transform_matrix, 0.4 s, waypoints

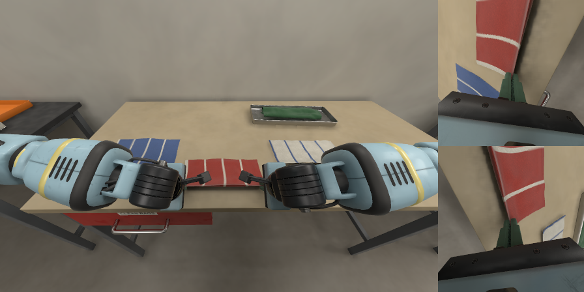R 462 -143 874, 52 1 -85, 85 0 52, 2. L 462 115 872, 52 0 -85, -85 1 -52, 3. Base. Head 0 43. Camera 207 0 1286, 73 0 -68, 0 -100 0
right matrix: -0.008 0.853 0.522 0.462 1.000 0.003 0.011 -0.143 0.008 0.522 -0.853 0.874; gripper: 0.002
left matrix: -0.008 -0.855 0.519 0.462 -1.000 0.007 -0.004 0.115 0.000 -0.519 -0.855 0.872; gripper: 0.003
base: 0.000 0.000 0.000
head: -0.001 0.752

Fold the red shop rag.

right matrix: -0.007 0.852 0.524 0.459 1.000 0.003 0.009 -0.145 0.005 0.524 -0.852 0.872; gripper: 0.000
left matrix: -0.009 -0.855 0.518 0.459 -1.000 0.011 0.002 0.116 -0.007 -0.518 -0.856 0.870; gripper: 0.006
head: -0.001 0.755
